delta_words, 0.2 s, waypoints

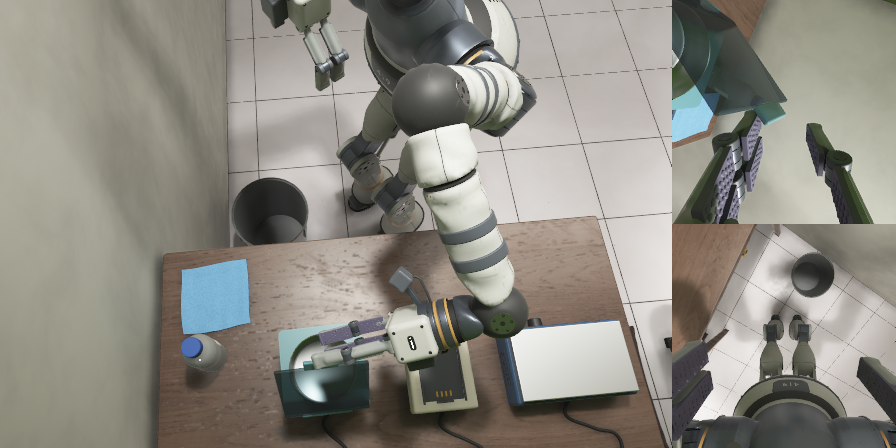R -51 611 501, 0 100 0, -60 0 80, 120. L -10 710 78, -92 35 -18, -23 -85 -47, 40. Camera 978, 0 94 35, 100 0 0

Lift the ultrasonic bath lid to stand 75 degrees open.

R up 1 L right 5 up 12 near 28 tipaway 3 ccw 2 tipleft 3
